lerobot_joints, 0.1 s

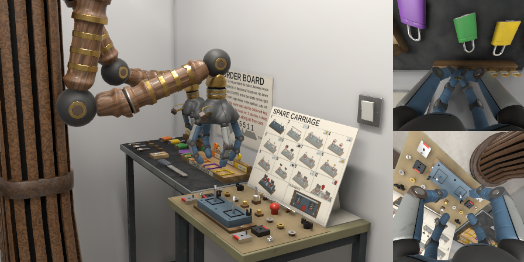R joints 13 -19 -1 130 0 -111 -97, 374 -303 185, 0 0 -100, 10 100 0, 78, tips 0 -49 179, 49 0 179, 0 48 179, -48 0 179. L joints 16 20 3 69 3 -78 -64, 719 427 62, 20 0 -98, -69 71 -14, 3, tips 0 11 178, 11 1 177, 0 -11 178, -11 -1 178. Torso joints 679. Base. Camera -354 -1538 598, 46 86 -23, 88 -47 0
{"right_j1.pos": 13.3, "right_j2.pos": -18.6, "right_j3.pos": -0.8, "right_j4.pos": 129.8, "right_j5.pos": -0.2, "right_j6.pos": -111.0, "right_j7.pos": -97.0, "right_grip.pos": 40, "right_thumb_x.pos": 0.0, "right_thumb_y.pos": -48.9, "right_thumb_z.pos": 179.2, "right_index_x.pos": 49.1, "right_index_y.pos": 0.2, "right_index_z.pos": 179.1, "right_middle_x.pos": 0.4, "right_middle_y.pos": 48.3, "right_middle_z.pos": 179.2, "right_ring_x.pos": -48.3, "right_ring_y.pos": -0.1, "right_ring_z.pos": 179.0, "left_j1.pos": 15.7, "left_j2.pos": 20.5, "left_j3.pos": 3.1, "left_j4.pos": 68.5, "left_j5.pos": 2.8, "left_j6.pos": -77.8, "left_j7.pos": -64.5, "left_grip.pos": 1, "left_thumb_x.pos": 0.0, "left_thumb_y.pos": 10.8, "left_thumb_z.pos": 178.3, "left_index_x.pos": 11.2, "left_index_y.pos": 0.7, "left_index_z.pos": 177.2, "left_middle_x.pos": -0.2, "left_middle_y.pos": -11.3, "left_middle_z.pos": 178.1, "left_ring_x.pos": -11.2, "left_ring_y.pos": -1.1, "left_ring_z.pos": 178.4, "t1.pos": 678.7, "forward.pos": 0.0, "left.pos": 0.0, "turn_left.pos": 0.0}

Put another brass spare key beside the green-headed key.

{"right_j1.pos": 13.3, "right_j2.pos": -18.6, "right_j3.pos": -0.8, "right_j4.pos": 129.7, "right_j5.pos": -0.2, "right_j6.pos": -111.0, "right_j7.pos": -97.0, "right_grip.pos": 40, "right_thumb_x.pos": 0.0, "right_thumb_y.pos": -48.8, "right_thumb_z.pos": 179.1, "right_index_x.pos": 49.0, "right_index_y.pos": 0.2, "right_index_z.pos": 179.2, "right_middle_x.pos": 0.4, "right_middle_y.pos": 48.6, "right_middle_z.pos": 179.3, "right_ring_x.pos": -48.3, "right_ring_y.pos": 0.0, "right_ring_z.pos": 179.2, "left_j1.pos": 15.6, "left_j2.pos": 20.0, "left_j3.pos": 3.0, "left_j4.pos": 72.5, "left_j5.pos": 2.9, "left_j6.pos": -81.2, "left_j7.pos": -64.2, "left_grip.pos": 0, "left_thumb_x.pos": 0.0, "left_thumb_y.pos": -3.2, "left_thumb_z.pos": 170.0, "left_index_x.pos": -6.4, "left_index_y.pos": -0.4, "left_index_z.pos": 165.6, "left_middle_x.pos": 0.6, "left_middle_y.pos": 9.4, "left_middle_z.pos": 164.3, "left_ring_x.pos": 9.7, "left_ring_y.pos": 1.4, "left_ring_z.pos": 164.5, "t1.pos": 678.8, "forward.pos": 0.0, "left.pos": -0.1, "turn_left.pos": 0.0}
